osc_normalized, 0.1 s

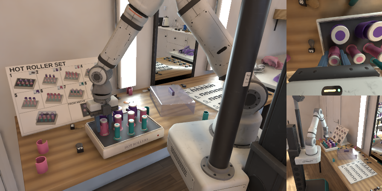R 260 439 74, 0 0 -100, 31 -95 0, 36. Base. Camera -446 467 533, 88 -23 -41, -24 -97 3

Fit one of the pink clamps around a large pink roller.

[0.000, 0.000, 0.000, 0.000, 0.000, 0.000, 0.14, 0.000, 0.000, 0.000]
